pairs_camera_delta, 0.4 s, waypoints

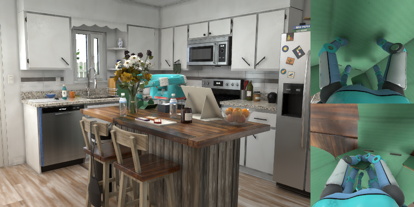R -301 -33 3112, -17 98 -1, 98 17 -2, 3, tips 0 -8 123, 7 0 122, 0 8 123, -7 0 123. L -199 12 3069, -24 95 20, 40 29 -87, 90, tips 0 51 123, 51 0 123, 0 -52 123, -53 0 123. Base. Camera 1340, 0 -99 -12

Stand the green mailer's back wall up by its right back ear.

R: position x=+13 y=+24 z=+13 rotation rx=+0.8 ry=-0.2 rz=-0.8 grip=-2 thumb thumb_x=+0 thumb_y=+12 thumb_z=-7 index index_x=-13 index_y=+0 index_z=-8 middle middle_x=-1 middle_y=-15 middle_z=-9 ring ring_x=+16 ring_y=+0 ring_z=-9 | L: position x=+0 y=+12 z=-2 rotation rx=+0.2 ry=-0.3 rz=+0.9 grip=+7 thumb thumb_x=+0 thumb_y=+7 thumb_z=-1 index index_x=-10 index_y=+0 index_z=+1 middle middle_x=+0 middle_y=-1 middle_z=-1 ring ring_x=+1 ring_y=+0 ring_z=+0 | base forward=+0 left=+0 turn_left=+0.0
